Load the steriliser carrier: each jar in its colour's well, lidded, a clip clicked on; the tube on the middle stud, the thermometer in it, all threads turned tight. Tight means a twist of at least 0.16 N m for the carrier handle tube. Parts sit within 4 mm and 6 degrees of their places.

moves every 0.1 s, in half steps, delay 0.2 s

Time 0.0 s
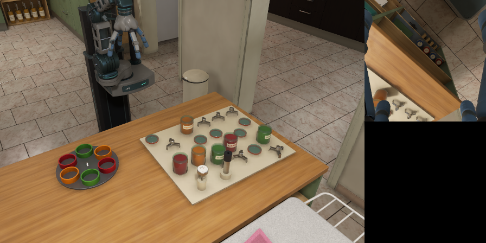C536 R436638584500600500581500558160t500407658i593500658m500593658r407500658e396610631

hold
R500494500
R500482500e500482500
R500466500e499464501
R500452500e500454500
R500444500e506456495
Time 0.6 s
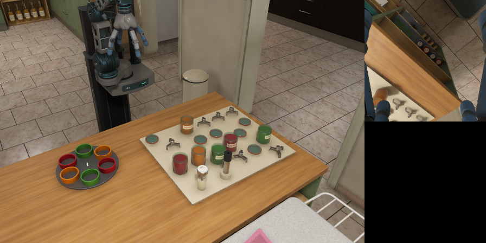C536 R436635584500600500581500558160t500407658i593500658m500593658r407500658e396609630

R501450499e503458497
R500456500e501456499
R500458500e499456501
R500458500e499456501
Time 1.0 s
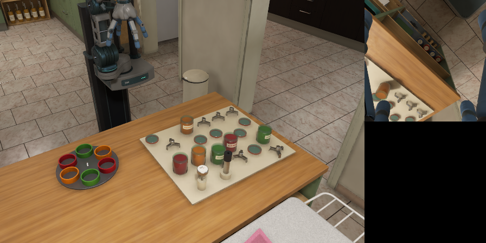C536 R436625583500600500581500558160t500407658i593500658m500593658r407500658e397599630

R500466500e496456504
R499480501e494468505
hold
hold
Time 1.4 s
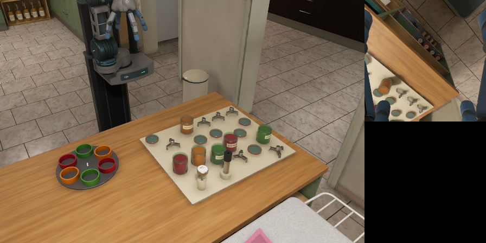C536 R436617584500600500581500558160t500407658i593500658m500593658r407500658e397590630

R501500499
hold
hold
B500500502
B500500513
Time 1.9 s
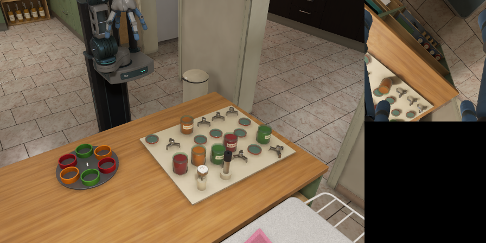C536 R436617584500600500581500558160t500407658i593500658m500593658r407500658e396589631

B500500531
R503500503 B500500549
B500500559
B500500559
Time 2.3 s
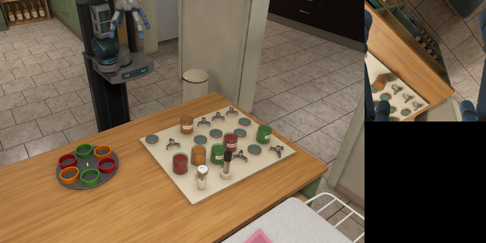C536 R440617585500600500579500561160t500407658i593500658m500593658r407500658e398589631

B500500551
B500500537
B500500519
B504500503
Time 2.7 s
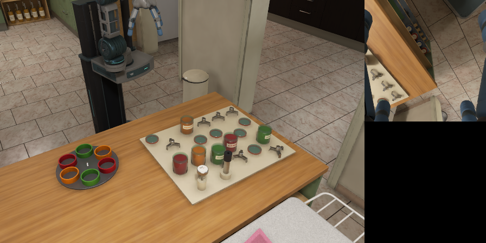C536 R458617596500600500566500575160t500407658i593500658m500593658r407500658e407589632

R497500497 B513500492
R502500496 B525500485
B537499479
B546499474
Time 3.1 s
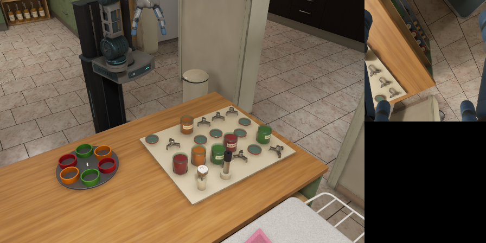C536 R460617595500600500565500576160t500407658i593500658m500593658r407500658e410589631

R500502497 B554499472
B560498469
B564498466
R500500497 B565498466
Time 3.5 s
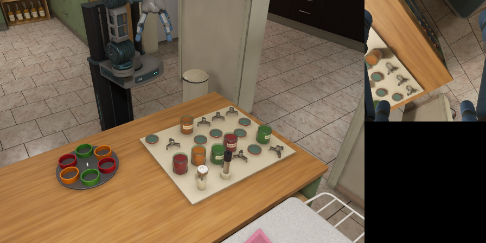C536 R468617577500600500570500571160t500407658i593500658m500593658r407500658e421589617

B564498468
B561498468
B555498472
B547499476
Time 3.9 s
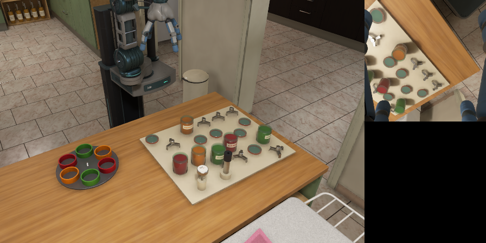C536 R478617548500600500578500562160t500407658i593500658m500593658r407500658e434589595

B538499482
R500498503 B527499487
B515500493
R498498504
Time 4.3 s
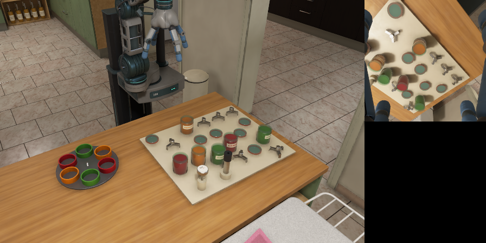C536 R482617531500600500582500557160t500407658i593500658m500593658r407500658e442589578

hold
hold
hold
R509514497497514500500t500504500i496500500m500496500r504500500 B500500500
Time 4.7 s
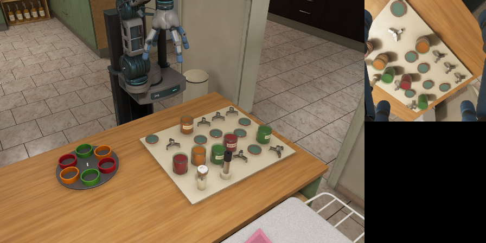C536 R483617527500600500583500556160t500407658i593500658m500593658r407500658e444589575

R516530496496528501500t500512500i488500500m500488500r512500500
R526554492496532501500t500512500
R533568488496530498500t500511499i489500499m500489499r511500499
R530568488496526498500t500511499i489500499m500490499r510500499
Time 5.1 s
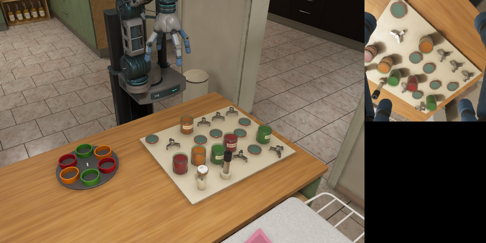C536 R485621527499600498589502545151t500415658i586500658m500586658r414500658e444589576

R524558491496520498500t500512500i489500500m500489500r511500500
R523552492496516498500t500513500i488500500m500488500r512500500
R523546492496514498500t500513500i488500500m500488500r512500500
R520538495499512499500t500512500i488500500m500488500r512500500e527500464
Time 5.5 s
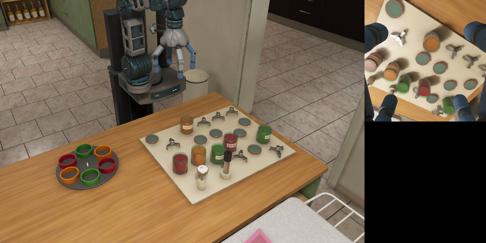C536 R491634524499600495596503529124t500430657i572500657m500573657r427500657e444589577

R514532498500510497500t500512500i488500500m500488500r512500500e519504444
R506528497501508499500t500512500i488500500m500488500r512500500e509510434
R504530496501508499500t500510500i488500500m500488500r512500500e504518436
R509530497501508499500t500505500i490500500m500489500r511500500e499524449
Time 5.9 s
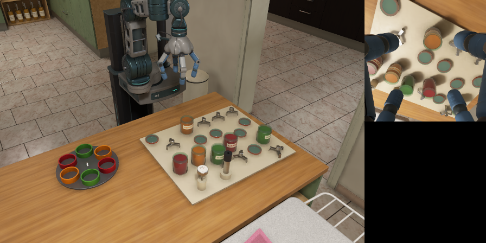C536 R495641523499600493598502522097t500444657i560500658m500560658r440500658e449589570

R509530497500508500500t500503500i495500500m500495500r505500500e498526466
R509526497500508500500t500502500m500498500r502500500e501526477
R513538496499512499500t500510498i486500497m500486497r514500497e502540479
R520558495497518497500t500504499i493500499m500493499r507500499e505562479
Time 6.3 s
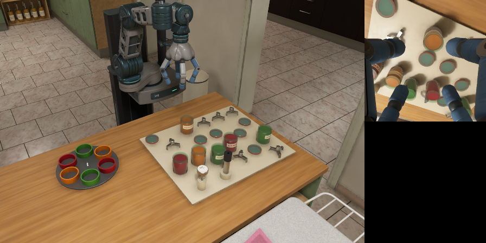C536 R496647522499600493599502515076t500453657i548500658m500548658r452500658e449593560

R521576494497524497500t500498500i501500500m500501500r499500500
R523590495496530496500i506500501m500506501r494500501
R521600494495534494500t500496501e508614512
R516600496495536494500e503620527
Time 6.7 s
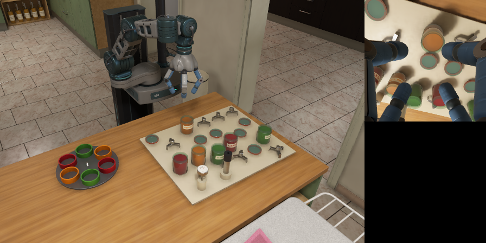C536 R500660521499600492600501501067t500456657i543500657m500543657r457500657e451605555

R510592499495538494500e505612526
R507574499495538494500e502592528
R504552499495536494500e502572523
R499526501494524497500e502542514
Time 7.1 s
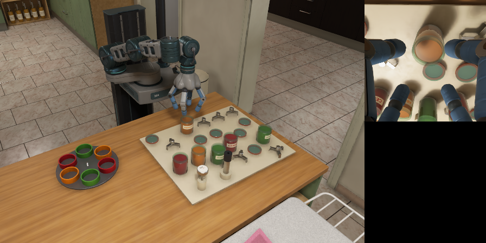C536 R503680520499599489597498475073t500454657i546500657m500546657r454500657e453627558

Re501514504
hold
hold
hold
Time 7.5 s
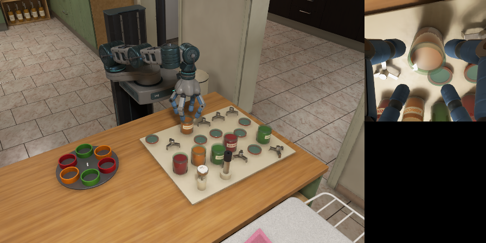C536 R503685521499599486592496462073t500454657i546500657m500546657r454500657e453637562

hold
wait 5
R501518499
R503538500
R501548501
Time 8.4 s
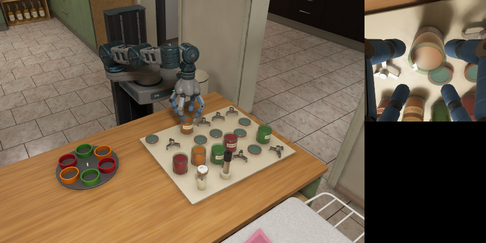C536 R503685520499599486592496462073t500454657i546500657m500546657r454500657e453637561

R501544501t500506500i495500500m500495500r505500500
R501532501t500512500i489500500m500489500r511500500
R500520500t500512500i489500500m500489500r511500500
Rt500501500i496500500m500496500r504500500
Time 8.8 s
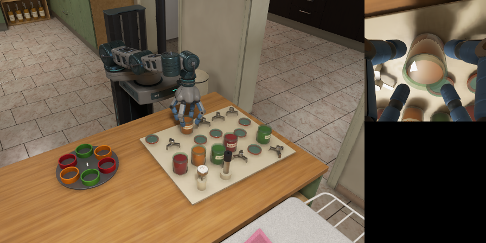C536 R504694520499599486592496462067t500457657i544500657m500543657r457500657e454645561

R500504500t500505497i492500497m500492497r508500497
Rt500515494i478500491m500478491r522500491
R500502500t500523490i467500484m500467484r533500484
hold
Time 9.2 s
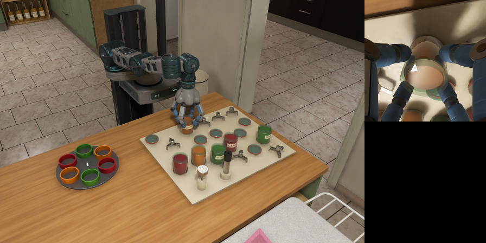C536 R504696520499599486592496462054t500463657i537500657m500536657r463500657e454647561

R499494499m500469485
R497482497
R482468489499506499500
R459458473499514499500
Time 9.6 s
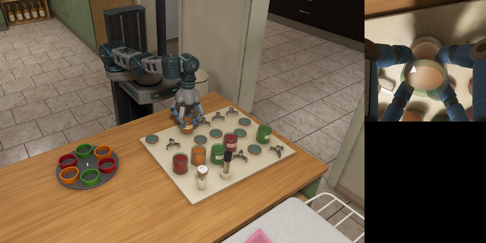C536 R504695520499599486592496462051t500465656i535500656m500535656r464500656e454647561

R432458457500518500500
R417468446500516500500
R407480442500512500500
R403488440500510500500
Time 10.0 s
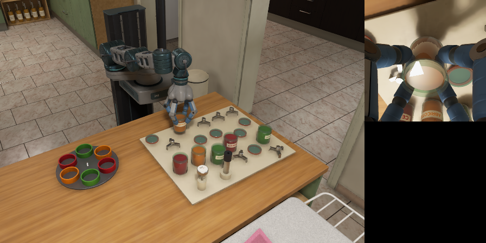C536 R494688514498599486588495453051t500465656i535500656m500535656r464500656e449641560

R403492437500510500500e445498485
R403494437500510500500
R403496440500510500500
R405496439499508501500
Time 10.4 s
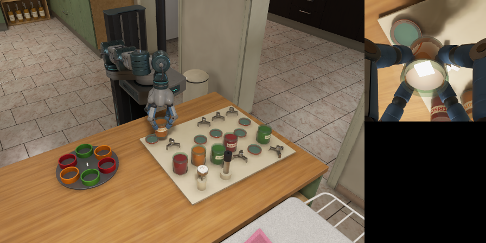C536 R474686501497599487584495447051t500465656i535500656m500535656r465500656e438638556

R405498439499506501500
R405496439499506501500
R405496439
R405498439500504500500
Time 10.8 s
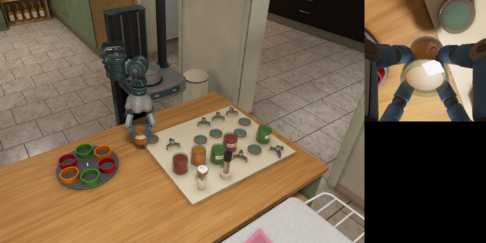C536 R456685490496599487582495443051t500465656i535500656m500535656r465500656e427638550

R406498440
R405496439497502500500
R405496439
R405496439
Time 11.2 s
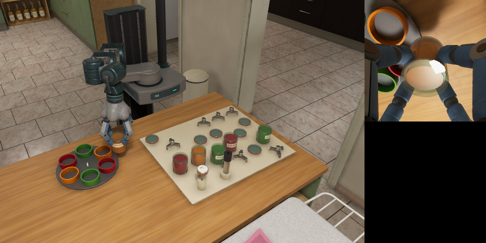C536 R436685477496599488580496440051t500465656i535500656m500535656r465500656e417637542

R405496439499500501500
R405498439499498501500
R406500440
R409502440497496503500
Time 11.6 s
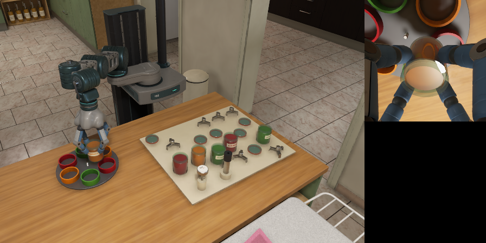C536 R413685463497599488580495440051t500465656i535500656m500535656r465500656e409637534

R424504448
R445508461497500503500
R468508478497504503500
R486504488
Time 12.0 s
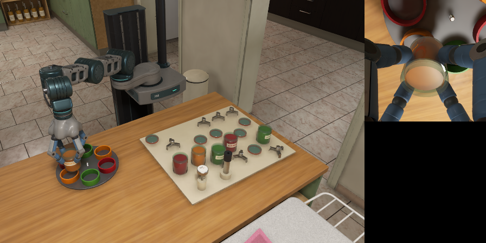C536 R396686452497599488581495442051t500465656i535500656m500535656r465500656e405638525

hold
Rt500520492i468499485r532499485
Ri468499485r532499485
Ri468499485r532499485
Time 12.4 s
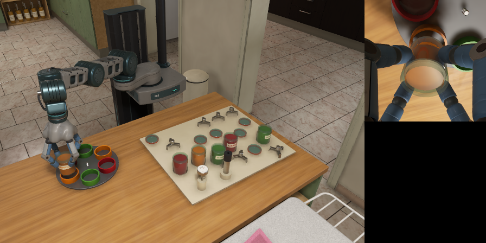C536 R393687450496599487581495441051t500465656i535500656m500535656r465500656e405640523

R501508501i468499485r532499485
R501518501i468499485r532499485
R500526503i468499485r532499485
R501528501i468499485r532499485
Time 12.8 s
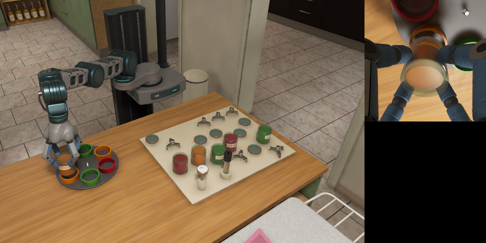C536 R393688450496599487581495441051t500465656i535500656m500535656r465500656e405641523

R500526500i468499485r532499485
R500524500i468499485r532499485
R500518500i468498485r532498485
R500512500t500515495i475499490m500476490r525499490
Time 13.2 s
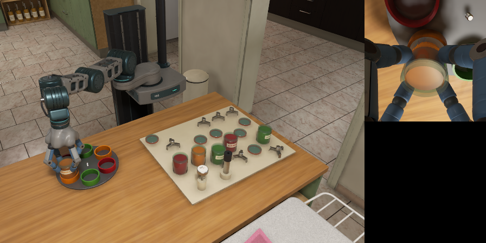C536 R393693450496599486581495441051t500465656i535500656m500535656r465500656e404647523

Rt500505498i491500497m500492497r509500497
Rt500499500i501500500m500501500r499500500
Rt500497500i503500500m500503500r497500500
Rt500497500i504500500m500503500r497500500
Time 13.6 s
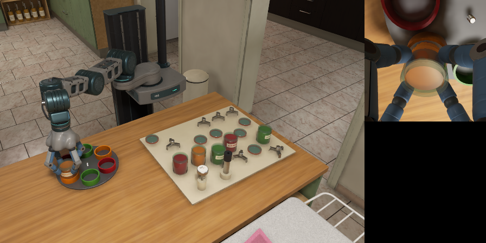C536 R393696450496599486581495441053t500464656i536500656m500536656r464500656e404649523

hold
hold
Rt500498500i502500500m500503500r498500500
Rt500497501i502500501m500503501r497500501
Ri502500501m500503501
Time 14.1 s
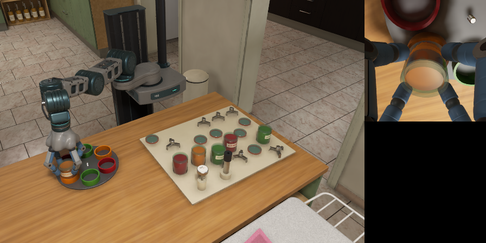C536 R393696450496599486581495441062t500459656i541500656m500540656r460500657e404650523

Rt500498501i502500501m500502501
hold
Rm500501500r499500500
hold
R500490500
R500472500
R507450502500498500500t500497500i503500500m500503500r497500500
R521430502500496500500
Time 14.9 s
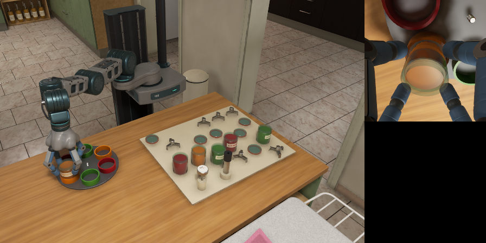C536 R393695450496599486581495441067t500457657i543500657m500543657r457500657e404649523

R549434503501494499500t500498500i502500500m500502500r498500500
R585460506503496497500
R609488508506496497500
R616498510506494497500
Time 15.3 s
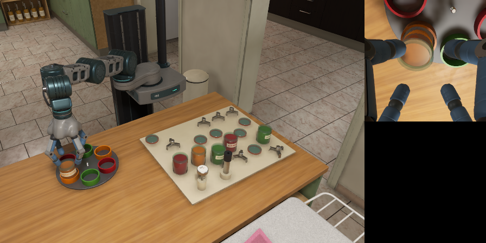C536 R400683451497599487582495443072t500454657i545500657m500545657r455500657e407637524

R616500510506494497500
R617500511506494497500
R616500510506494497500
R616500510506494497500
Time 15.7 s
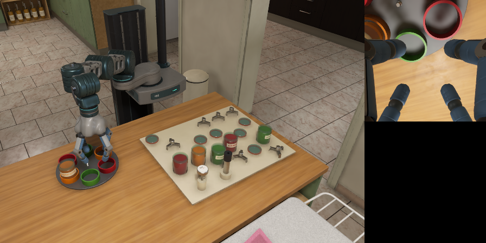C536 R424682452498599490584496446072t500454657i545500657m500545657r455500657e417633523

R616500510504492499500
R617500508504492499500
R616500510504494499500
R616500510504492499500
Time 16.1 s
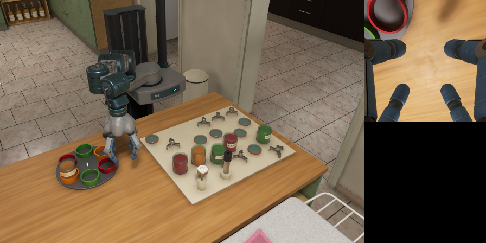C536 R445682454500600493586497449072t500454657i545500657m500545657r455500657e429631522

R616500510506492500500
R616500510506492500500
R614502508506494500500
R609504508504494502500
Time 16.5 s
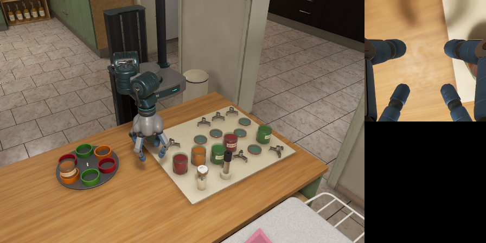C536 R472682457500600497589499454072t500454657i545500657m500545657r455500657e444628520

R593508506503494500500
R571514505500494500500
R540512501500494500500
R517506501
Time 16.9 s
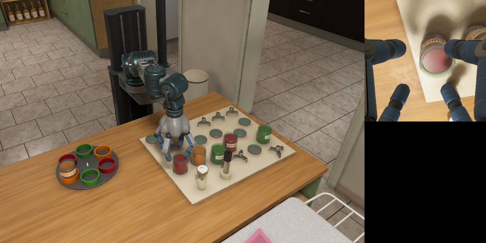C536 R491683458500600500591500458072t500454657i545500657m500545657r455500657e460627519

hold
hold
hold
R497518500
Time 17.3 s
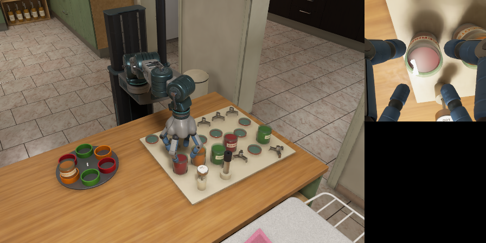C536 R497685459500600501592500460072t500454657i545500657m500545657r455500657e464628519

R496538501
R496548501
R499544501t500506500i494500500m500494500r506500500
R501530501t500512500i488500500m500488500r512500500
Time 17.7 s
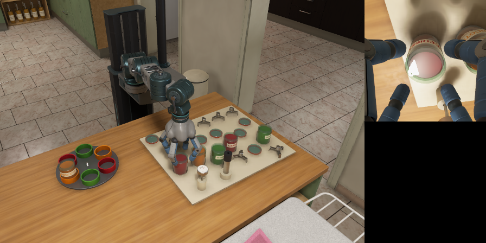C536 R496690459500600500592500460072t500454657i545500657m500545657r455500657e463632518

R500518500t500512500i488500500m500488500r512500500
Rt500503499i495500499m500496499r505500499
R500504500t500508496i484500494m500485494r514500494
Rt500517492i471500487m500471487r527500487
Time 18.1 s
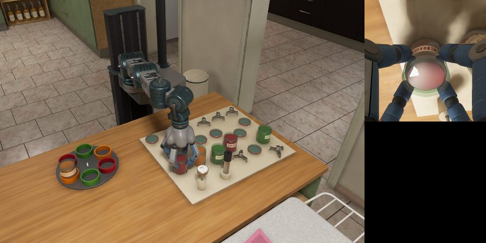C536 R496695459500600500592500460055t500464658i537500658m500537658r463500658e462639517

Rt500522490i465500482m500465483r534500483
Rt500521491i465500483
R497494500r533500484
R496482501
R477466502
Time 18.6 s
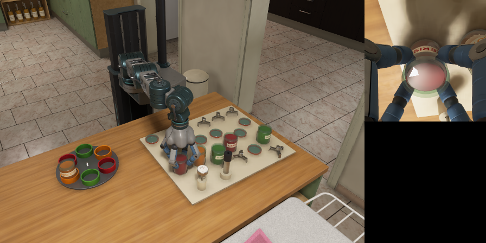C536 R496695459500600500592500460051t500466656i535500657m500536657r465500656e461639517

R447456505
R413458507
R394468509500496500500
R386480510500494500500
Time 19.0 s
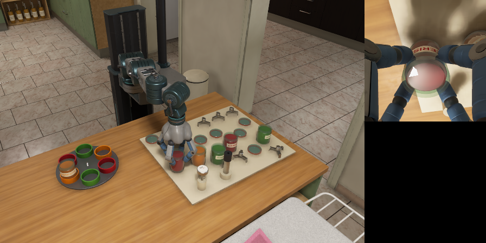C536 R491690459500600500592500460051t500466656i535500657m500536657r465500656e458634518

R385488511500494500500
R382492511501494499500
R382494511501494499500
R381496510500494500500
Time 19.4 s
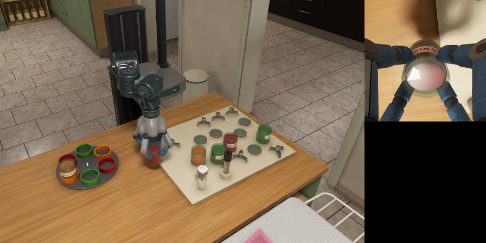C536 R468685461500600499593500463051t500466656i535500657m500536657r465500656e442630522

R382498511501494501500
R382496511501494501500
R384496510500494500500
R382496511500494500500
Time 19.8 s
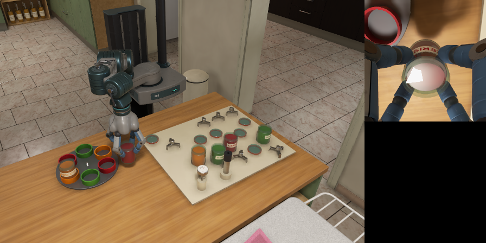C536 R444685463500600500595500468051t500466656i535500657m500536657r465500656e426629525

R382496511
R384498510501496501500
R384498510501494501500
R386500510500494500500
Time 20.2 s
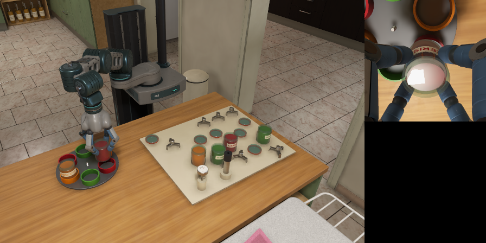C536 R419684465500600500596500471051t500466656i535500657m500536657r465500656e413628528

R389502510500494500500
R405506509
R429510506
R459510503
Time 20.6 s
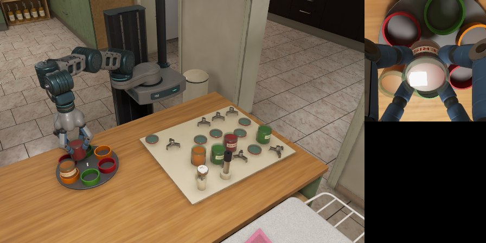C536 R396685467501600500597499476051t500466656i535500657m500536657r465500656e402628530

hold
hold
hold
R500498500499500501500
